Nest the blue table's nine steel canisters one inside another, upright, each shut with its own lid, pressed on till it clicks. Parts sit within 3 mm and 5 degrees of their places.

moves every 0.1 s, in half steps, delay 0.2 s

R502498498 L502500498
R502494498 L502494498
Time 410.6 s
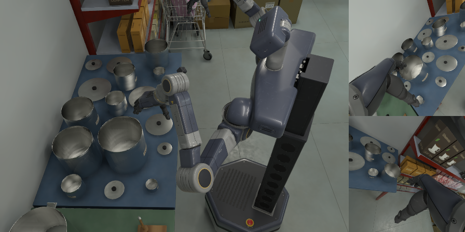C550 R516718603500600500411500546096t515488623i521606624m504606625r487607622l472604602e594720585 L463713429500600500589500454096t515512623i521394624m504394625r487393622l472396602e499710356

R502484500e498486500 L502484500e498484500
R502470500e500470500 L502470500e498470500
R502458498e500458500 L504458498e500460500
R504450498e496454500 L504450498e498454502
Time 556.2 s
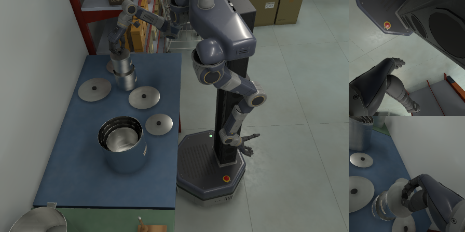C550 R406747570497600498422497437012t514533624i524559625m506561625r490543556l478542550e478748614 L587852483596519521518402504096t515521618i521385619m504385620r487384617l472387596e570744476

R502496498
hold
hold
hold
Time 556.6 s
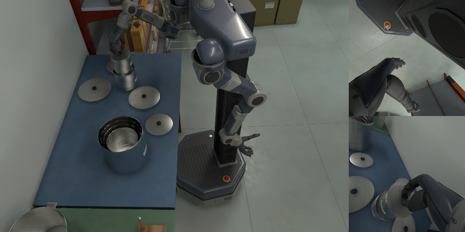C550 R406748570497600498422497437012t514533624i524559625m506561625r490543556l478542550e478748614 L587852483596519521518402504096t515521618i521385619m504385620r487384617l472387596e570744476

hold
R502500500
R502506502498500500500
R502512502
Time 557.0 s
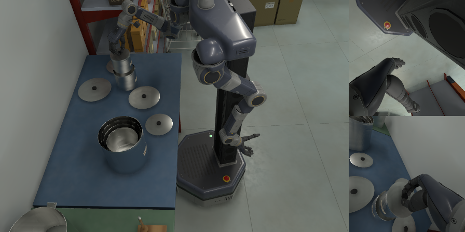C550 R406748570497600498422497437012t514533624i524559625m506561625r490543556l478542550e478748614 L587852483596519521518402504096t515521618i521385619m504385620r487384617l472387596e570744476

R502518500
R502532498
R502546498
R502562500
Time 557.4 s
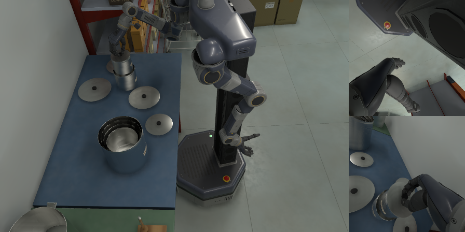C550 R406752570497600497422496437012t514533624i524559625m506561625r490543556l478542550e481752611 L587852483596519521518402504096t515521618i521385619m504385620r487384617l472387596e570744476

R502572500
R502568498e539528459
R502558498e532520468
R502546498
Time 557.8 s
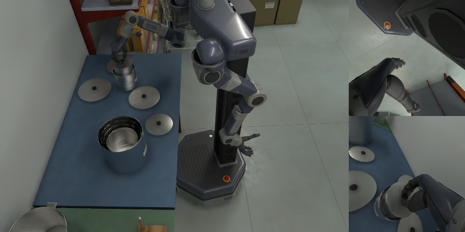C550 R406767570498600497422496437012t514533624i524559625m506561625r490543556l478542550e490759601 L587852483596519521518402504096t515521618i521385619m504385620r487384617l472387596e570744476

R502532498
R502522498
R502514500
R502508500
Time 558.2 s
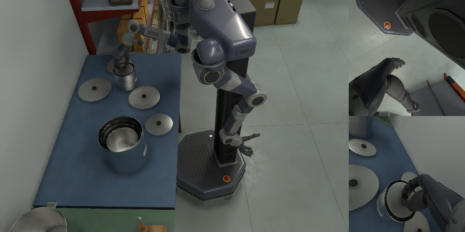C550 R406777570497600497422496437012t514533624i524559625m506561625r490543556l478542550e494762595 L587852483596519521518402504096t515521618i521385619m504385620r487384617l472387596e570744476

R502504498
hold
hold
hold
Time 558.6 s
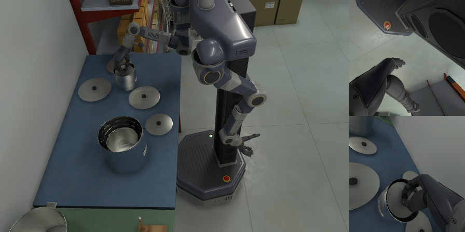C550 R406779570497600497422496437012t514533624i524559625m506561625r490543556l478542550e495762594 L587852483596519521518402504096t515521618i521385619m504385620r487384617l472387596e570744476

hold
R502500500t502512497i498494498m500495498
R502502500t499500500i500499500m500499500
Rt500499500i500501500m500501500
Rt500498500i500503500m500503500
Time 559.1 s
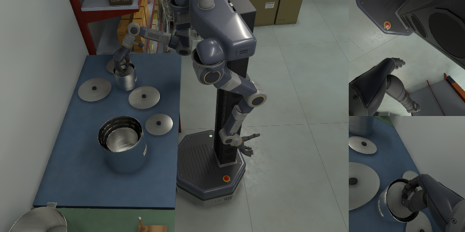C550 R406779570497600497422496437014t514531625i524560626m506562625r490543556l478542550e495762594 L587852483596519521518402504096t515521618i521385619m504385620r487384617l472387596e570744476

R500500500t500497500i500504500m500504500
R500496500t501492500i500510500m500508500r500499502l500499501
R502478498t501484500i500515500m500514500r501497503l501498505
R501460494500498500500t501488500m500511500r500499505l500499504
R503454477500496500500t500493500i499507500r500499503l501499506
